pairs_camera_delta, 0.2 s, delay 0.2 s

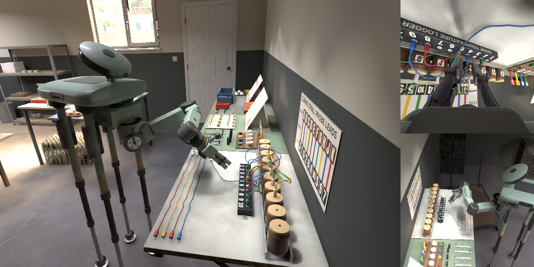R 115 136 1096, 68 59 44, -28 -35 90, 20. Base. Camera 1501, -3 -93 -38

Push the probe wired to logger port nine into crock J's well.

position x=-7 y=-33 z=+71 rotation rx=-4.7 ry=-16.2 rz=+4.2
